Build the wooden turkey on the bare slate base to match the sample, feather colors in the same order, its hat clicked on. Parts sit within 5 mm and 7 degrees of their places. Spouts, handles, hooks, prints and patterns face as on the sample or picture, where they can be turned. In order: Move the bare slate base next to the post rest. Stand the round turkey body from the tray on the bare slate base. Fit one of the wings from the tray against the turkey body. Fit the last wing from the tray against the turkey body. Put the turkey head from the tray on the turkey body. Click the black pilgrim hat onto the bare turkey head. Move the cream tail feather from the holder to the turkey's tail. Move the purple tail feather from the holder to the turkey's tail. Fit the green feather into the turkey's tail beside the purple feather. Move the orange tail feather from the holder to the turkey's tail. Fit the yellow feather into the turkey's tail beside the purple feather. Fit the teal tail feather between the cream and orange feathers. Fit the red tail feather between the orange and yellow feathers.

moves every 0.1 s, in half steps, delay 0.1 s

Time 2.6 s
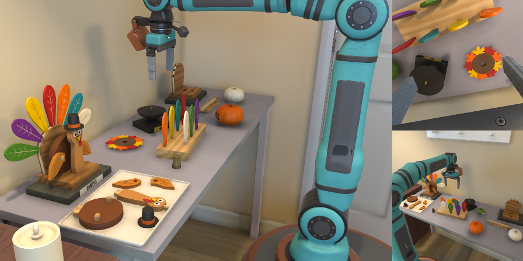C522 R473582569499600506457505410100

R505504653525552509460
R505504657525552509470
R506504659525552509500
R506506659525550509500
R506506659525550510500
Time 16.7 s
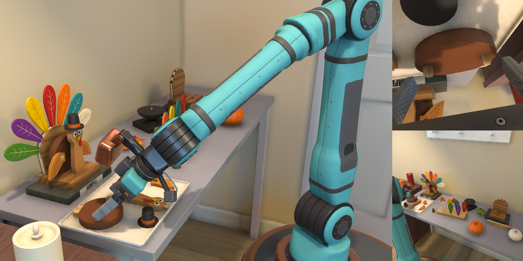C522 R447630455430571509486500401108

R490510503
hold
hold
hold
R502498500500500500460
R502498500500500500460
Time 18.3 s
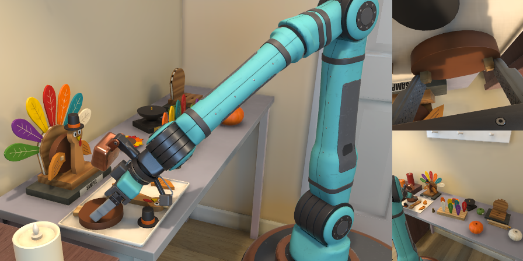C522 R445633456430571510486500401087

R500468502498502502500
R499448508494508503500
R501422528481520508500
R505400551467536511500
R512394578454548516500
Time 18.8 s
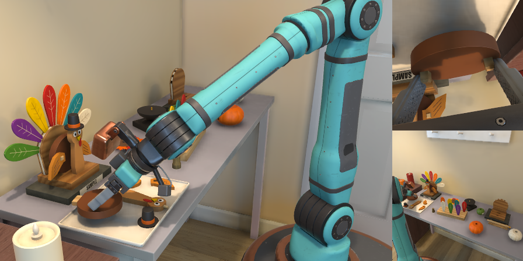C522 R445625457429570510481494402087

R520396600448556517500
R525412617444560519500
R530422628442560518500
R531434634440560518500
R535442636442558518500
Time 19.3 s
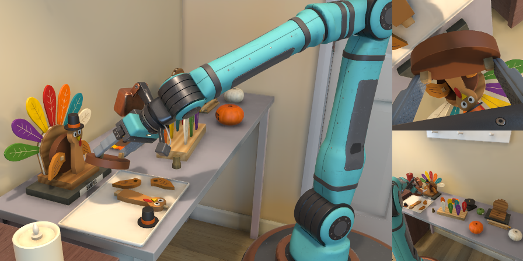C522 R449607478426566512450458425087

R537450638442556518500
R539456640442556518500
R538460642442554518500
R538466642444552519500
R538468642446550517500
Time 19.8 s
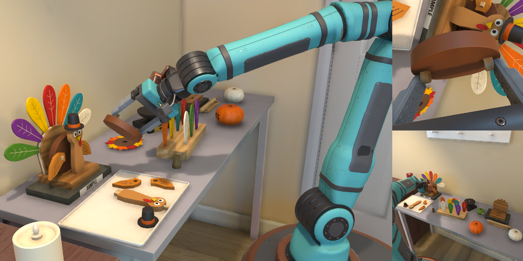C522 R455598505423562515437428471087

R538470642446550517500
R540474645448548517500
R540478645448546517500
R540480645450544515500
R540482645450544515500
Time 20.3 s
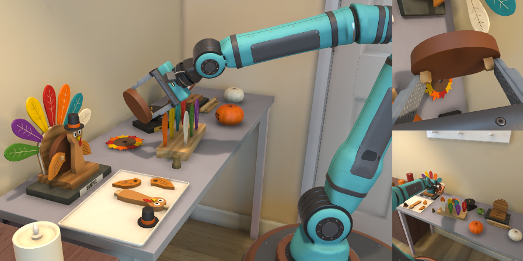C522 R464592536421559518445420524087

R540484647450542513500
R540486647452542513500
R540488647454540514500
R540490647454540514500
R540494647457538512500
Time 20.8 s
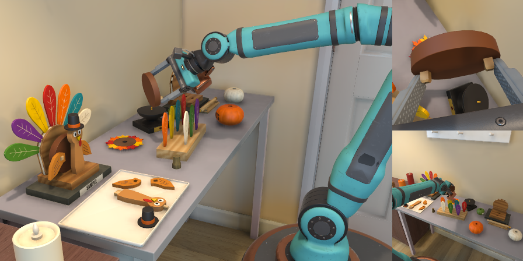C522 R471590564421558520464430562087

R540498647457538510500
R538500646459536510500
R538500646461536510500
R540502647461534510500
R540506647463532508500
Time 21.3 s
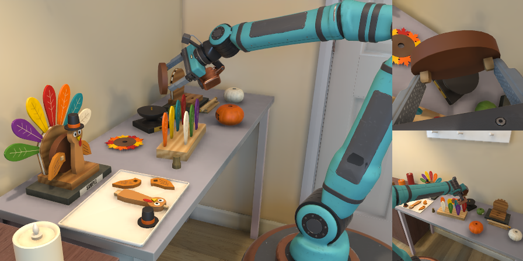C522 R479590593422558522487450586087

R540508647463532506500
R538510646465532507500
R538514646465532505500
R538518646467530505500
R536522644470530503500
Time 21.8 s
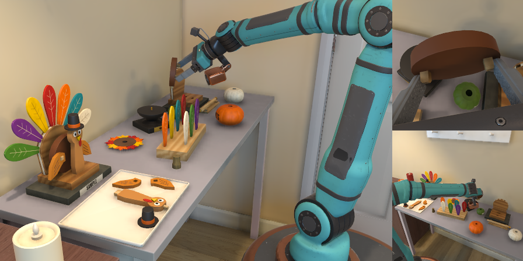C522 R485592618424561524506471595087

R536526642472528501500
R535530640472528501500
R533538640474528499500
R529550635474528497500
R524562625476526496500
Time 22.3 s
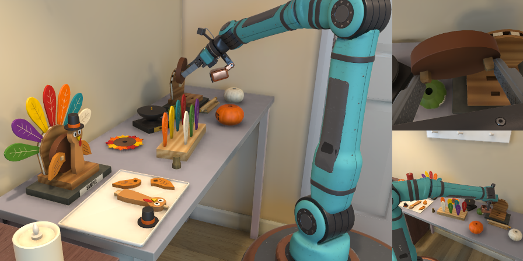C522 R492598647428565525525490596087

R515568598480522494500
R506566565486518495500
R501548534492512495500
R499532512
hold
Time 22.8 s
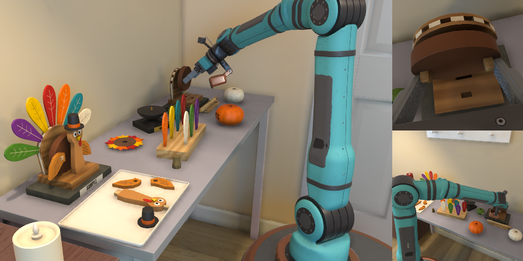C522 R494611663434571527538500593087

hold
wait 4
R500496496
R501496494
hold
hold
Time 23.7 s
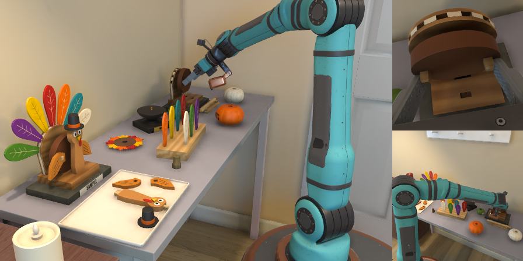C522 R494612663435571527538500593087

hold
hold
R502500498
R502504500
R502508500
R502510500
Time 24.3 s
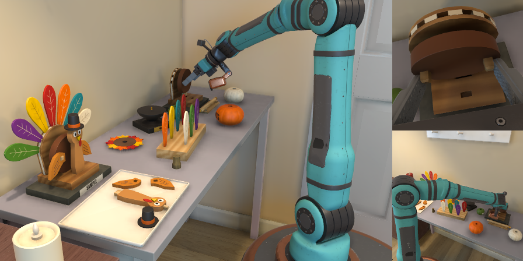C522 R494613663435571527538500593087

R502510498
R502510496
R500506496
hold
R500500498
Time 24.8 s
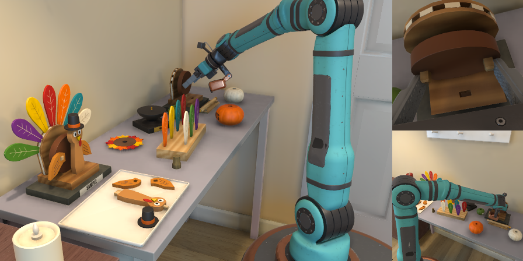C522 R494615663434571527538500593087

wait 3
R502504498
R502512498
R502518498
R500520498
R500514498500500498500
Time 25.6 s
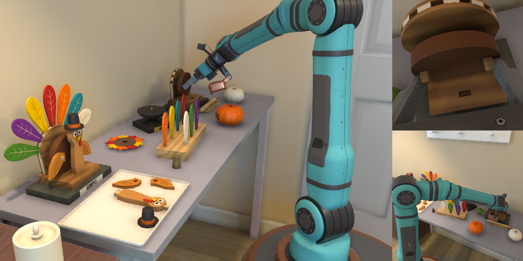C522 R494617663434570527538500593087

hold
hold
hold
R500502498500500498513
hold
hold
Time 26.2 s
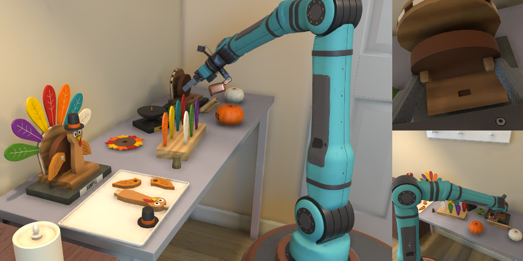C522 R494619663434571527538500593099

hold
hold
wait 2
R506492497
R513484493
R526470484502498498500
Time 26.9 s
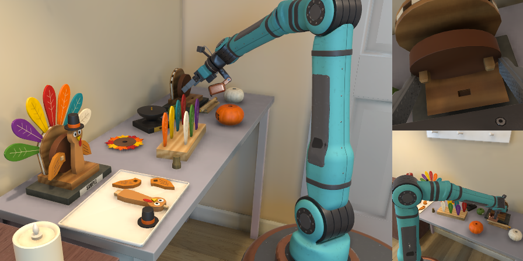C522 R494619663435571527538500593100

R539456474507494495493
R549442447516484483500
R554432419527472472500
R549434390536460461500
R539442373541452456500
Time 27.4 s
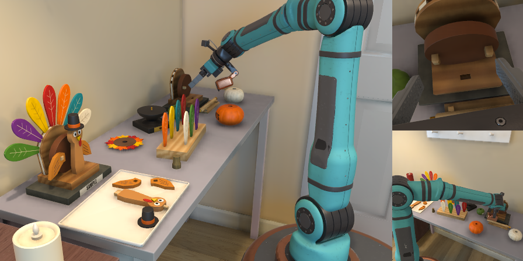C522 R501611657438573527531492595093

R523456364543448454500
R514464359543446452500
R504472356541444454500
R498476353539444454500
R490482352537444455500
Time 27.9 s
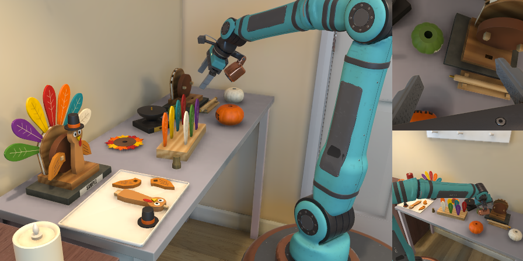C522 R505602631452582530491461591093

R486486352536444457500
R482490354534444459500
R480492355534444461500
R476494357532446461500
R474496357532448463500
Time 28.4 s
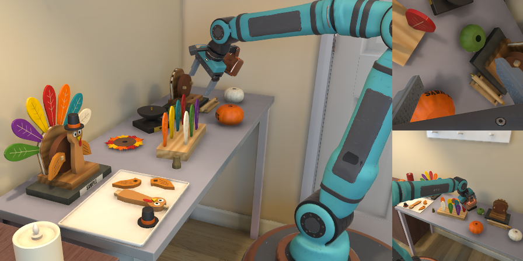C522 R503600602465586536446450568093

R469500360530452465500
R469500362529454467500
R467504364527456469500
R465506364527458470500
R463506366527460472500
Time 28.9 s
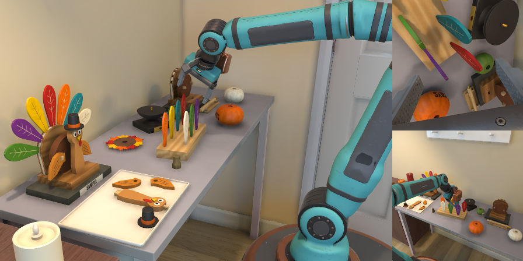C522 R497600575473585545417456534093

R461508366527462472500
R459510365527464474500
R457514363527466474500
R455516363527468474500
R453518363526470476500
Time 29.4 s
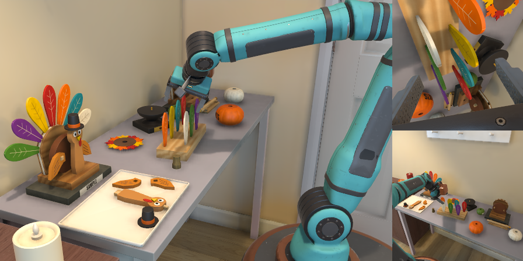C522 R488602546476580556404471500093

R453520363526474476500
R451524363524476478500
R449526364524478480500
R447530366524480482500
R445536368522484484500
